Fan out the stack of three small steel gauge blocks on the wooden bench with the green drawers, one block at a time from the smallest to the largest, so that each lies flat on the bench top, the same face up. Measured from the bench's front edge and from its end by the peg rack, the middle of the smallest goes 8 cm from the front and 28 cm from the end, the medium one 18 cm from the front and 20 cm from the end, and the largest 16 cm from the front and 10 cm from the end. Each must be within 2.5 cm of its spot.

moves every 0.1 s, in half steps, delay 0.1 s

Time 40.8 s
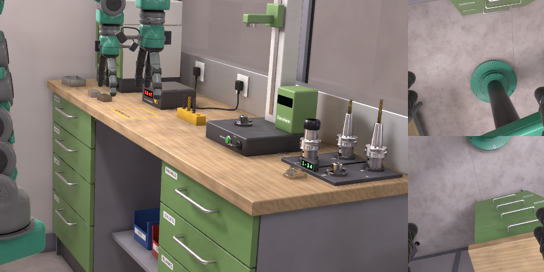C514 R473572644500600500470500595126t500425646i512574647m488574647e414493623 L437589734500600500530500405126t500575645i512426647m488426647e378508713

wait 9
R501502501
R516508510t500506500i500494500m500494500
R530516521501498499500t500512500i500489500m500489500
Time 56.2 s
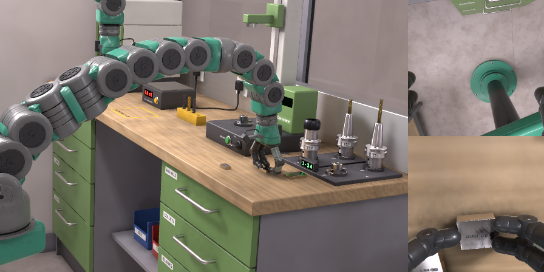C514 R555642717512599511453496588030t500477629i512524630m488523630e495556678 L437589734500600500530500405126t500575645i512426647m488426647e378508713

hold
hold
R500502500t500505498i500496499m500496499
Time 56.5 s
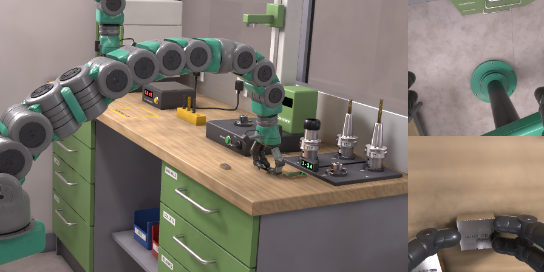C514 R555642717512599511453495588030t500477629i512524630m488523630e495556678 L437589734500600500530500405126t500575645i512426647m488426647e378508713

Rt500501500i500499500m500499500
Rt500499500i500501500m500501500
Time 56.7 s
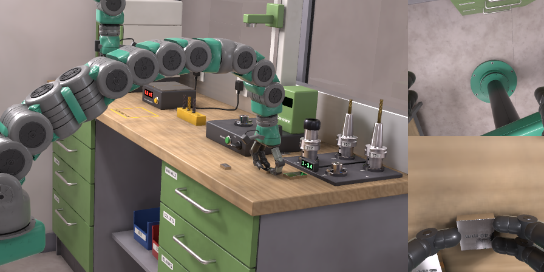C514 R555642717512599511453495588030t500477629i512524631m488523630e495556678 L437589734500600500530500405126t500575645i512426647m488426647e378508713

Rt500498500i500502500m500502500
Rt500498499i500502499m500503500
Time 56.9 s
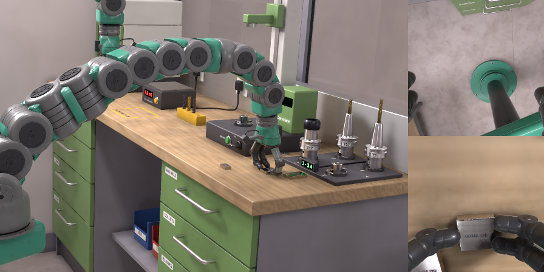C514 R555642717512599511453495588032t500475630i512525631m488523629e495556678 L437589734500600500530500405126t500575645i512426647m488426647e378508713

R500498500t500497500i500503500m500504501
R496484496t500493501i500505500m500506501
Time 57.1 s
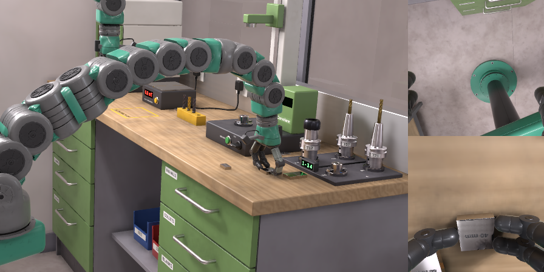C514 R555642717512599511453496588034t500474629i512526630m488525630e495556678 L437589734500600500530500405126t500575645i512426647m488426647e378508713

R496468493t500494500
R513462484t500496500m500504500
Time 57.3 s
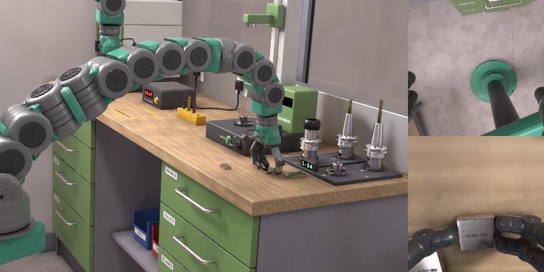C514 R555640716512599511453496588041t500471630i512529631m488528630e494554678 L437589734500600500530500405126t500575645i512426647m488426647e378508713

R535466476501498501500m500502500
R556482469
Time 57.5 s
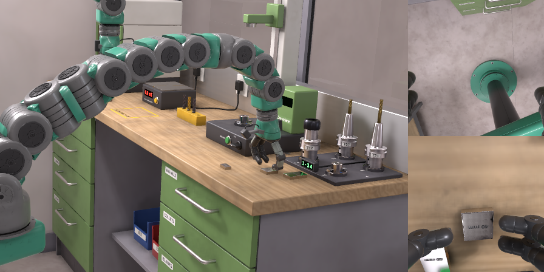C514 R558635714511599512452495588045t500468629i512531631m488530630e496554676 L437589734500600500530500405126t500575645i512426647m488426647e378508713

R569498470501500501500
R559510474501500501500
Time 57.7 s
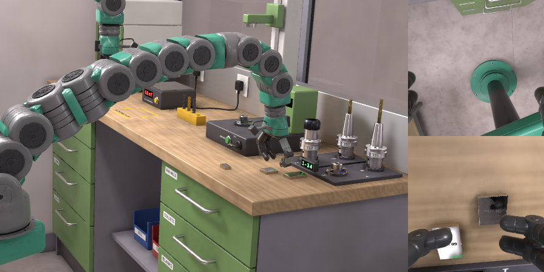C514 R565634711511599512452494588046t500468629i512531631m488530630e502560674 L437589734500600500530500405126t500575645i512426647m488426647e378508713

R544508481
R523506491
